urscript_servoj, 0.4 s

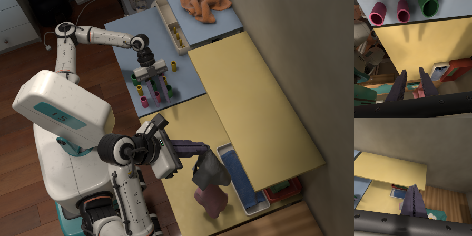R joints 150 43 -75 90 104 -114 48, 384 -233 619, 70 4 -71, 7 -100 1, 2. L joints 61 81 -65 116 -56 64 -63, 381 210 153, 3 -71 -71, 100 5 0, 36. Torso joints 303. Base. Camera 267 -600 1515, 9 46 -88, 93 -35 -9
servoj([2.6204, 0.7557, -1.3033, 1.5661, 1.8131, -1.9825, 0.8423]) # right
rq_move(251) # right
servoj([1.0676, 1.4084, -1.1276, 2.0231, -0.9847, 1.1224, -1.0911]) # left
rq_move(183) # left
set_torso([0.303])
set_base([0.000, 0.000, 0.0000])

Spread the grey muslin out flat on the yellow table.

servoj([2.6020, 0.7854, -1.3431, 1.6040, 1.8553, -1.9674, 0.8570]) # right
rq_move(254) # right
set_base([0.000, 0.000, -0.0003])
